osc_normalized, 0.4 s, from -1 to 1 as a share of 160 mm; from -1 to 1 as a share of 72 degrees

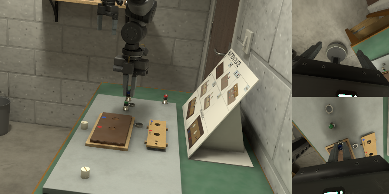R 399 -465 109, 1 0 -100, 58 -81 1, 14. L 651 54 220, 0 0 -100, 0 -100 0, 110. Base. Camera -313 -1330 498, 64 69 -34, 76 -64 11

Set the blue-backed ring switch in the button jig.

[-0.278, -0.116, 0.010, 0.000, 0.003, 0.487, 0.84, 0.000, 0.000, 0.000, 0.000, 0.000, 0.000, -1.00, 0.000, 0.000, 0.000]
